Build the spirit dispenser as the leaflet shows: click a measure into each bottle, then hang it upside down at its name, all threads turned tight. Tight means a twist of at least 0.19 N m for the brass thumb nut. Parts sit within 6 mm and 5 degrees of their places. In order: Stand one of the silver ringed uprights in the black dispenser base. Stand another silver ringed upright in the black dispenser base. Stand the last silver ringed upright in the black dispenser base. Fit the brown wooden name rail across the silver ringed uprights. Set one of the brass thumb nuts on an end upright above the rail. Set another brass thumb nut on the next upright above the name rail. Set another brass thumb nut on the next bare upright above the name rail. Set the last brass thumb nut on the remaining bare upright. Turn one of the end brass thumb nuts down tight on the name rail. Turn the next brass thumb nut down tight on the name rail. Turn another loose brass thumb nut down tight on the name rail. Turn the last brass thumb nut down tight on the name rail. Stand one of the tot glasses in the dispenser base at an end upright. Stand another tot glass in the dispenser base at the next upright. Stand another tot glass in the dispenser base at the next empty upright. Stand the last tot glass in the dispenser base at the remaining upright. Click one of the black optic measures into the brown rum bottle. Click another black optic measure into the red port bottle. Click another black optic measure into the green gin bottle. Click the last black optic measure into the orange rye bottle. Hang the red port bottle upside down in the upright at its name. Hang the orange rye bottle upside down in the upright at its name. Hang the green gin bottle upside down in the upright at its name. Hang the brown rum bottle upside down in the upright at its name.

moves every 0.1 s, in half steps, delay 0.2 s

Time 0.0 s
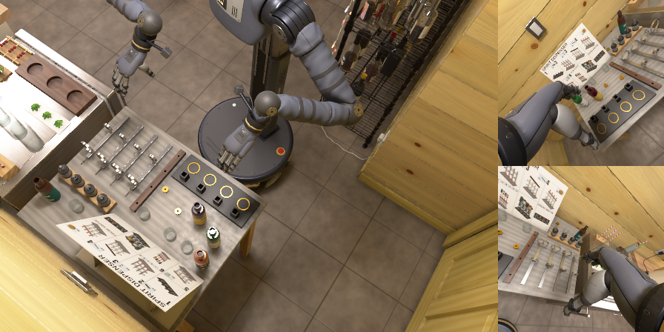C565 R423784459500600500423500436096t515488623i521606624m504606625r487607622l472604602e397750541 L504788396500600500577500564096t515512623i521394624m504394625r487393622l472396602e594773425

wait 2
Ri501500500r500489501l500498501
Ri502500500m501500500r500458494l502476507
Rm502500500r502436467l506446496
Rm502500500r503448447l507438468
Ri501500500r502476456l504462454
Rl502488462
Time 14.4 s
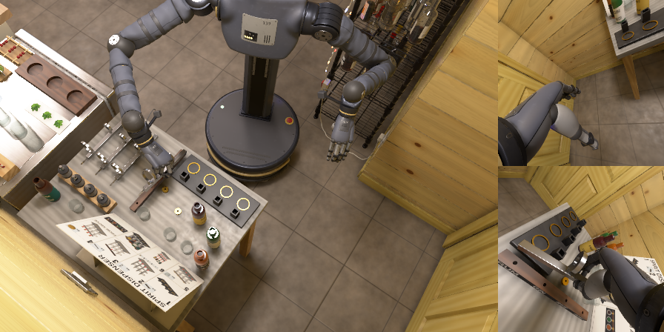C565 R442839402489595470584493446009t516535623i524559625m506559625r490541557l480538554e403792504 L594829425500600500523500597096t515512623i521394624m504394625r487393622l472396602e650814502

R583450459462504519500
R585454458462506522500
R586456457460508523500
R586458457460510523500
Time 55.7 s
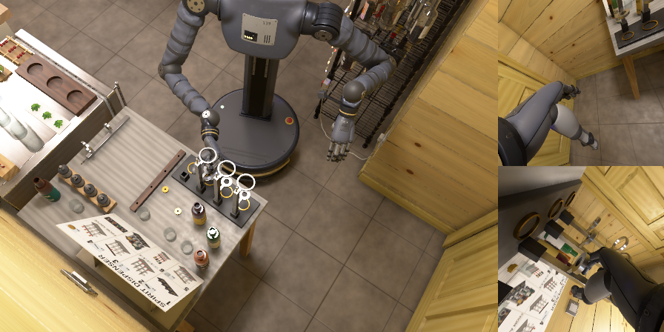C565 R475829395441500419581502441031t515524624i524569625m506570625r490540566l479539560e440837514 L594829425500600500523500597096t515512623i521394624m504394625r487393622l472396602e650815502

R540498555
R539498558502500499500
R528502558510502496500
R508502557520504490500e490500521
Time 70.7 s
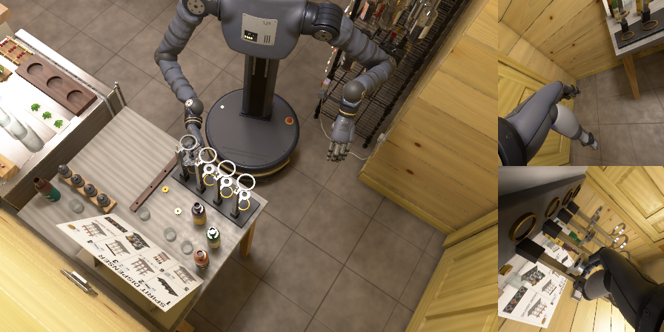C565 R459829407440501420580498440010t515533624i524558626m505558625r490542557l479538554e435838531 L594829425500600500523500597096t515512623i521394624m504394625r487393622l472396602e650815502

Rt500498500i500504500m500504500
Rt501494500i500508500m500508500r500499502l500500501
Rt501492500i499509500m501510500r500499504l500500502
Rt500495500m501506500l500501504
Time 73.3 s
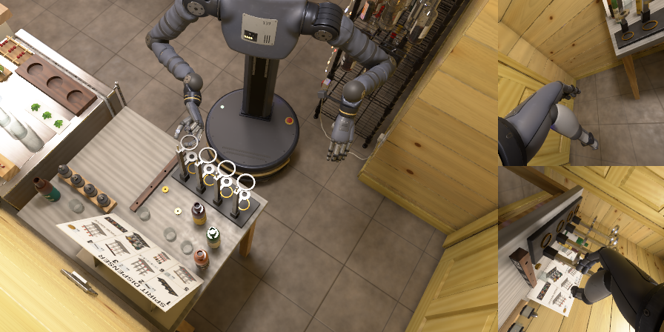C565 R454832430438527426577503437033t515523624i523571626m506571625r490540566l479539560e426832547 L594829425500600500523500597096t515512623i521394624m504394625r487393622l472396602e650815502

R439512456547502463500
R453512452548500460500
R466510450547498458500
R475510450546496457500
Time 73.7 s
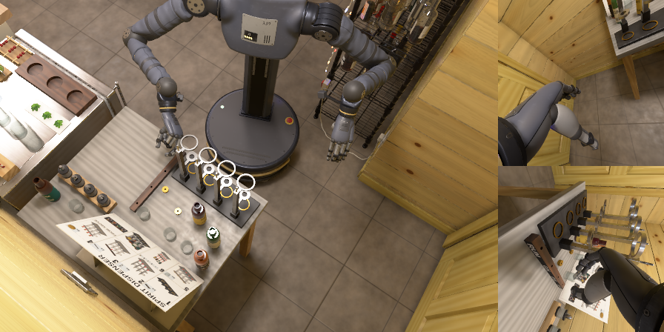C565 R439836422449564443577505436033t515523624i523571626m506571625r490540566l479539560e408815535 L594829425500600500523500597096t515512623i521394624m504394625r487393622l472396602e650815502

R484512449546496457500
R490514452545498459500
R495518458544498460500
R495520465541498464500
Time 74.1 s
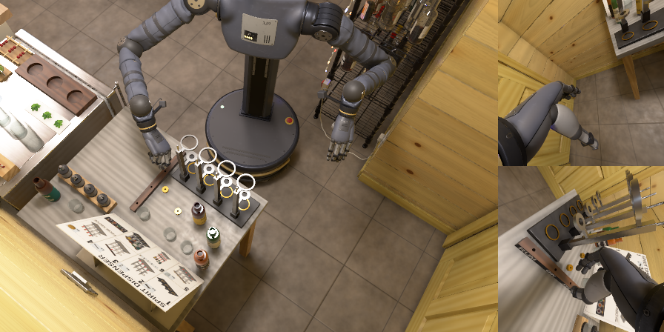C565 R434840412475592471579503439033t515523624i523571626m506571625r490540566l479539560e407808516 L594829425500600500523500597096t515512623i521394624m504394625r487393622l472396602e650815502

R496518479531500473500
R498514489518500484500
R498510497510500494500
hold
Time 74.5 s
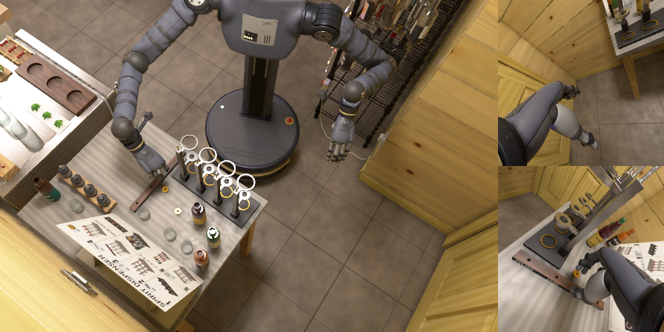C565 R434844407498600497581500441033t515523624i523571626m506571625r490540566l479539560e414807498 L594829425500600500523500597096t515512623i521394624m504394625r487393622l472396602e650815502

R500500500
hold
hold
R500510500
R500524500
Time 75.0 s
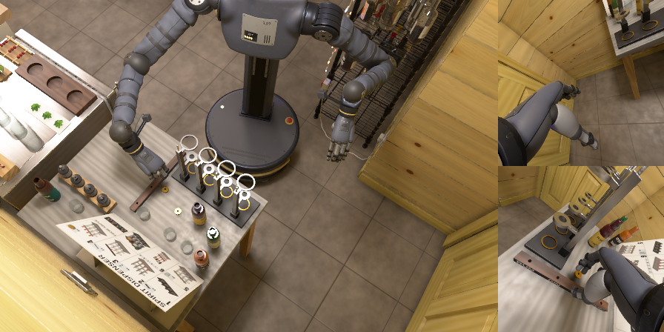C565 R434845407500600500581500441033t515523624i523571626m506571625r490540566l479539560e415806496 L594829425500600500523500597096t515512623i521394624m504394625r487393622l472396602e650815502

R500542500
R499554498
R500554500
R500546500
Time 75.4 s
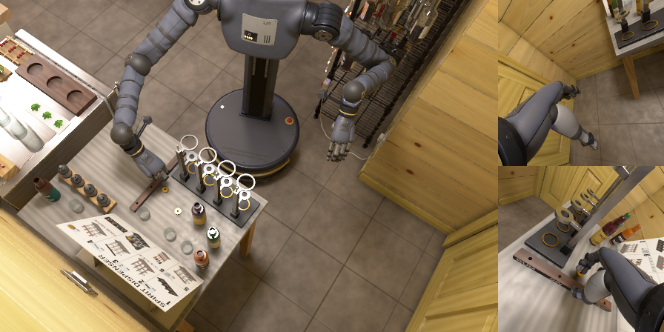C565 R434850406500600500581500441033t515523624i523571626m506571625r490540566l479539560e416808496 L594829425500600500523500597096t515512623i521394624m504394625r487393622l472396602e650815502

R500532500
R500518500
R500506500
hold
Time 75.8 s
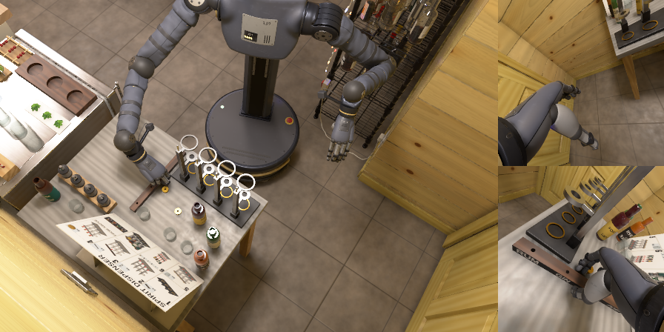C565 R434860406500600500581500441033t515523624i523571626m506571625r490540566l479539560e419811496 L594829425500600500523500597096t515512623i521394624m504394625r487393622l472396602e650815502

hold
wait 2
Rt500505500i500494500m500495500
hold
Rt500505500i500494500m500495500
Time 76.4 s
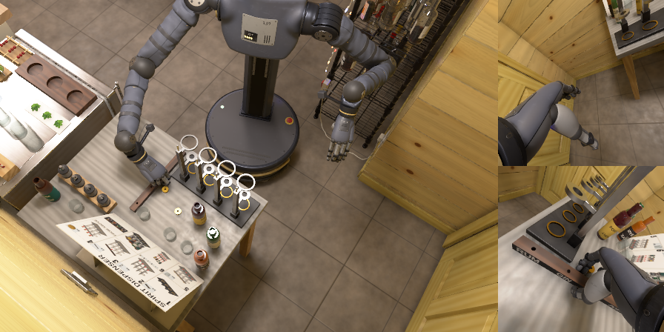C565 R434861406500600500581500441033t515523624i523571626m506571625r490540566l479539560e419811496 L594829425500600500523500597096t515512623i521394624m504394625r487393622l472396602e650815502

Rt500504500i500494500m500495500
Rt500504500i500494500m500495500
Rt500499500i500499499m500495500
Rt501511497i499493498m500495498r500500499
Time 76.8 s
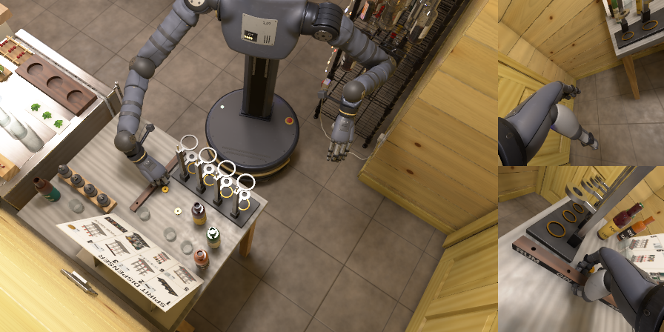C565 R434861406500600500581500441022t515527625i524564626m506565626r490540566l479539560e419811496 L594829425500600500523500597096t515512623i521394624m504394625r487393622l472396602e650815502

Rt504535486i497482493m499486493r500500497l500500498
Rt508552470i496473488m498477486
Rt509555464i495470485m498474484r500500497l501500497
Ri495469484m498473484r500500497
Rl501501498
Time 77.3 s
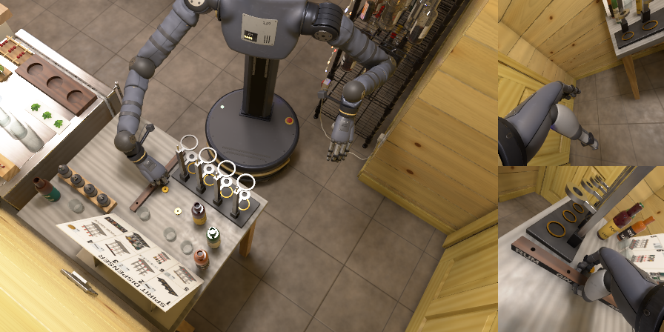C565 R434861406500600500581500441018t515529624i523562626m507562625r491540564l479539558e419811496 L594829425500600500523500597096t515512623i521394624m504394625r487393622l472396602e650815502

Rr500500497l500500498
Rl500500498
Rr500500497l500500498
hold
Rr499501498l500501498
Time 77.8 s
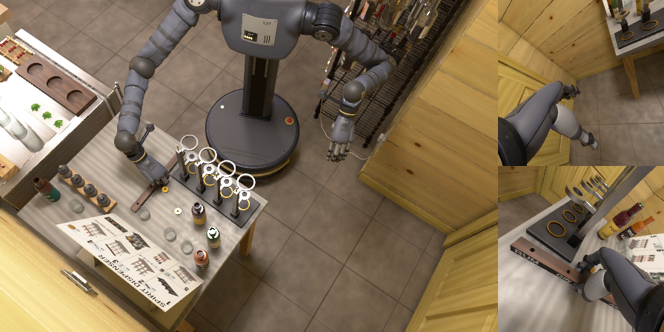C565 R434861406500600500581500441017t515530624i524562626m506562625r491540560l479540555e419811496 L594829425500600500523500597096t515512623i521394624m504394625r487393622l472396602e650815502

hold
hold
Ri494469484r500501499l502497502
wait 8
R500494500
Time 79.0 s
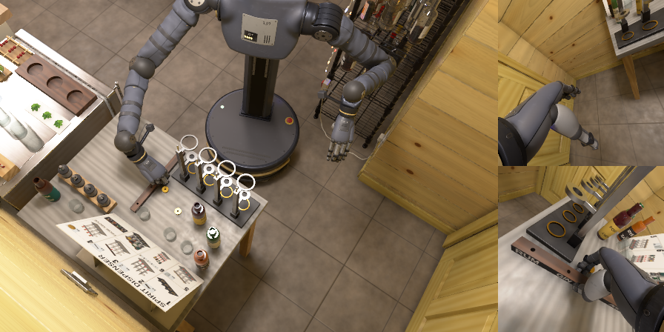C565 R434861406500600500581500441017t515530624i523562626m506562625r490541557l480538554e419811496 L594829425500600500523500597096t515512623i521394624m504394625r487393622l472396602e650815502

R500486500
R500472500
R500462500
R498456501
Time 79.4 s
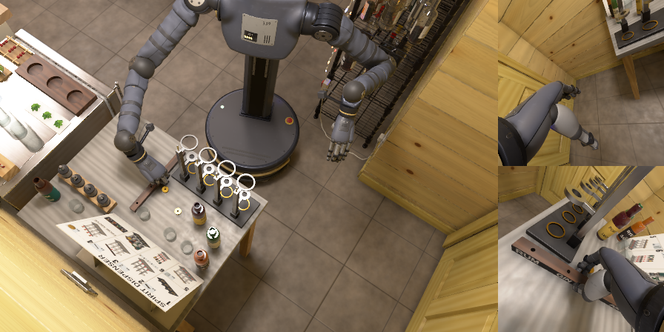C565 R434860406500600500581500441017t515530624i523562626m506562625r490541557l480538554e419811496 L594829425500600500523500597096t515512623i521394624m504394625r487393622l472396602e650815502

R498458501
R501470502
R502482499
R500490500
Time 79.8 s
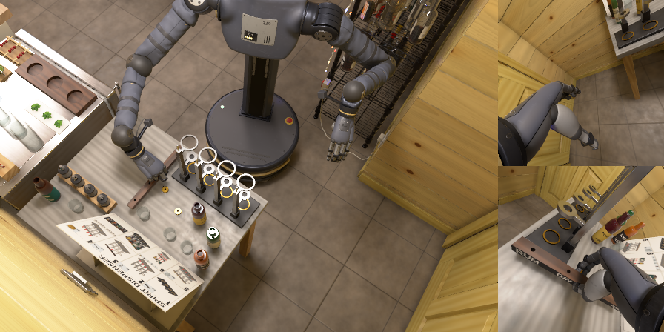C565 R434851406499600500580500441017t515530624i523562626m506562625r490541557l480538554e417808496 L594829425500600500523500597096t515512623i521394624m504394625r487393622l472396602e650815502

hold
hold
hold
R500496500 L500494500
